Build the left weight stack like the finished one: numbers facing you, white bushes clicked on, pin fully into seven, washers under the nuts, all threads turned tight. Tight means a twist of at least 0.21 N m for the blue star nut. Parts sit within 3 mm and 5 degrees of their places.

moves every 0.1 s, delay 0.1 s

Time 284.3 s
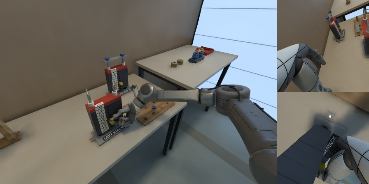C536 R469619349413508452506600506006t516535634i517567636m507548568r489546560e590573336 L376550325500600499476500403062t512488634i526410635m507410635r489457571e352520217 E489536

Rt506519494i503480493
Rt502506499i501494499
Rt500499500i500501500
hold
Rt500500499
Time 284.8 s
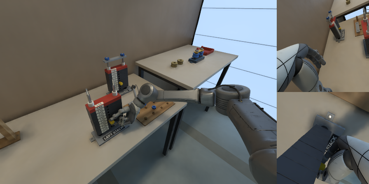C536 R469619349413508452506600506010t516533634i516569636m507548568r489546560e590573336 L376551325501600499476499403062t512488634i526410635m507410635r489457571e353519217 E489536

Rt500500499i500500499
Rt500497500i500502500
Rt499493500i500506499m500500502r500499504
Rt498491500i500510499m500499508r500497506
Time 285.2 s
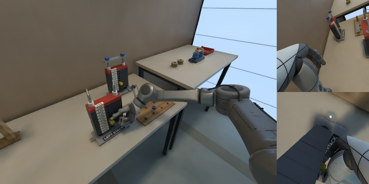C536 R469618349413508452506600506012t515531634i516571636m507548568r489546560e590573336 L376551325501600499476499403062t512488634i526410635m507410635r489457571e353519217 E489536

Rt499493500i500507500m500499509r500497507
Rm500499508r500499506
Rm500500505r500500505
Ri500499500
